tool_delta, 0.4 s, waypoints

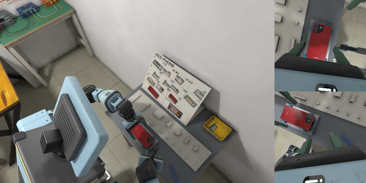R -19 940 203, 13 86 49, 97 -1 -25, 60. L -92 967 351, 33 87 -38, -75 0 -66, 92. Base. Camera 1025, -9 83 55, 99 11 0

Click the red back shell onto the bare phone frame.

R500500500 L448519429500500500500 B500500500
